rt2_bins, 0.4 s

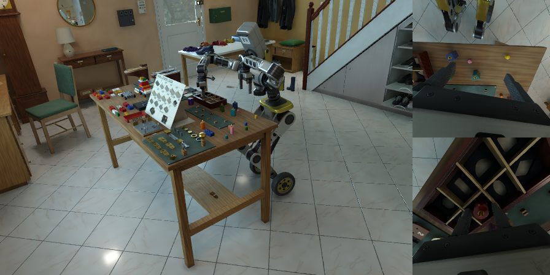R 409 -202 857, 0 0 -100, 32 95 0, 46. L 240 160 971, 0 0 -100, 0 100 0, 110. Base. Camera 1158 1874 1609, -30 -84 -45, -92 37 -8

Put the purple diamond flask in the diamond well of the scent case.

0 129 128 144 128 128 126 147 128 128 128 128 128 128 0 128 128 128
